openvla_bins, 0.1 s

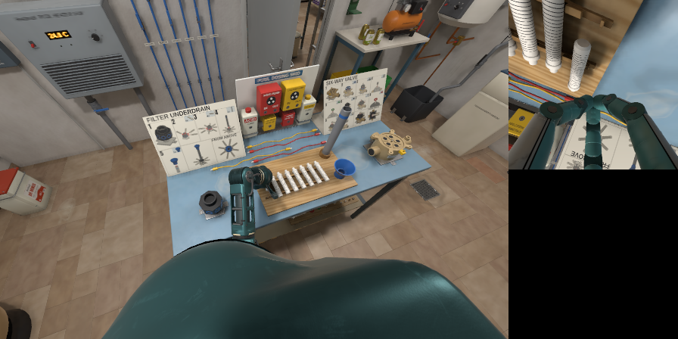R 15 43 820, -6 12 99, -99 14 -7, 0, tips 0 -8 153, 7 4 153, -6 4 153. Base. Head -26 55. Camera 1639, 0 -57 -82

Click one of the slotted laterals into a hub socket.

128 126 127 128 132 131 0 128 126 128 130 130 129 126 130 128 128 128 128 128 128
